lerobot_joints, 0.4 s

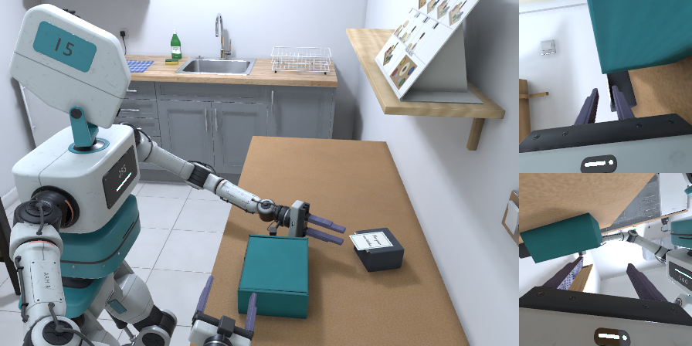R joints 70 59 -101 76 6 74 -98, 467 -174 925, 0 100 0, -92 0 39, 105. L joints 44 29 -54 69 -63 -8 24, 758 145 886, 92 -38 -5, -5 1 -100, 34. Torso joints 312. Base. Camera 619 -949 1673, -9 88 -47, 99 11 0
{"right_j1.pos": 70.1, "right_j2.pos": 59.2, "right_j3.pos": -100.6, "right_j4.pos": 76.1, "right_j5.pos": 5.5, "right_j6.pos": 73.6, "right_j7.pos": -97.7, "right_grip.pos": 82, "left_j1.pos": 44.0, "left_j2.pos": 28.5, "left_j3.pos": -53.9, "left_j4.pos": 68.8, "left_j5.pos": -62.6, "left_j6.pos": -7.9, "left_j7.pos": 23.9, "left_grip.pos": 26, "t1.pos": 312.2, "forward.pos": 0.0, "left.pos": 0.0, "turn_left.pos": 0.0}

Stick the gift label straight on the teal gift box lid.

{"right_j1.pos": 70.2, "right_j2.pos": 59.3, "right_j3.pos": -100.6, "right_j4.pos": 76.2, "right_j5.pos": 5.5, "right_j6.pos": 73.6, "right_j7.pos": -97.6, "right_grip.pos": 82, "left_j1.pos": 39.7, "left_j2.pos": 24.8, "left_j3.pos": -44.7, "left_j4.pos": 66.8, "left_j5.pos": -76.7, "left_j6.pos": -3.7, "left_j7.pos": 29.6, "left_grip.pos": 26, "t1.pos": 311.0, "forward.pos": 0.1, "left.pos": 0.0, "turn_left.pos": 0.0}
